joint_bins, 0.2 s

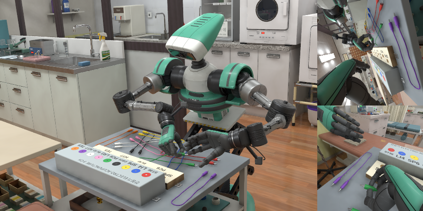R joints 90 15 -81 100 46 -58 85, 513 194 61, -15 51 -84, 96 27 0, 0, tips 17 35 106, 19 57 108, 6 45 63, -10 42 56, -22 41 51. L joints 77 64 -47 63 140 -84 -154, 639 355 146, 74 -51 -43, 57 82 0, 96, tips 15 12 123, 21 -106 124, 4 -106 125, -13 -107 122, -28 -104 102. Torso joints 113. Base. Camera 1573 1043 676, -71 -64 -28, -66 75 -5

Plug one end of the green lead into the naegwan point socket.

142 147 138 145 157 123 113 0 128 129 127 128 127 128 128 128 128 128 129 128 128 128 128 128 128 128 128 128 128 128 255 128 128 128 128 128 128 128 128 128 128 128 128 128 128 128 128 128 128 128
